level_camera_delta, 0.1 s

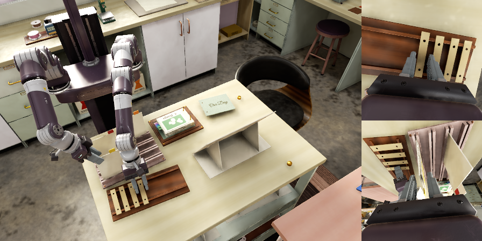R -373 839 599, 42 89 18, -47 5 88, 28. L -217 974 536, 14 93 -35, -93 1 -36, 30. Base. Camera 1011, -4 73 68, 100 6 0

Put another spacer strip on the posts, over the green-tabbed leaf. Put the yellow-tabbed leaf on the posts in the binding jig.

R500520500500500500500 L500511500500500500500 B500500500
